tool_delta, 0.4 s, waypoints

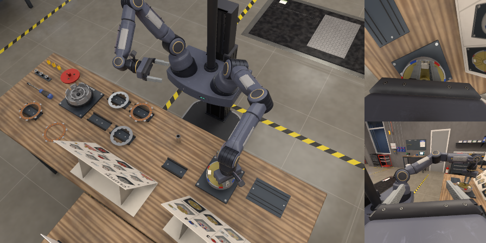R -165 1045 977, 96 7 -26, -25 -9 -96, 110. L 116 1248 477, 3 100 -8, -90 -1 -44, 20. Base. Camera 1329, -6 84 55, 100 7 0

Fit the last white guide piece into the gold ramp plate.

R499502500500500500500 L500499498500498500493 B500500500
